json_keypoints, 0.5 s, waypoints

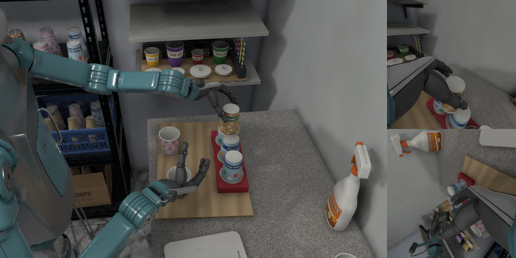R 488 -122 1136, 60 68 42, 58 0 -82, 88, tips 15 -5 125, 21 98 126, 4 98 126. L 665 44 1125, 53 -52 -67, -70 -71 0, 83, tips 15 3 125, 21 -95 126, 5 -95 126. Base. Camera 263 -729 1812, 25 70 -67, 94 -33 1
{"right": {"points": [415.5, -203.1, 1084.7, 456.7, -121.9, 1179.7, 518.8, -121.9, 1091.4], "thumb": [14.7, -4.7, 124.5], "index": [21.3, 98.0, 125.7], "middle": [3.8, 98.4, 125.5]}, "left": {"points": [601.4, 106.6, 1205.5, 628.8, 7.5, 1124.9, 701.1, 81.0, 1125.2], "thumb": [14.9, 2.8, 125.2], "index": [21.1, -95.4, 125.7], "middle": [4.6, -95.3, 125.6]}, "base": [0.0, 0.0, 0.000]}

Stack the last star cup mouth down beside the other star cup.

{"right": {"points": [415.5, -203.0, 1084.7, 456.6, -121.8, 1179.7, 518.8, -121.8, 1091.4], "thumb": [14.7, -4.6, 124.6], "index": [21.2, 98.1, 125.7], "middle": [3.9, 98.7, 125.5]}, "left": {"points": [549.8, 108.3, 1224.8, 573.1, 7.8, 1143.1, 649.9, 83.6, 1143.0], "thumb": [15.0, 4.3, 124.2], "index": [21.1, -98.0, 125.5], "middle": [4.7, -98.1, 125.4]}}
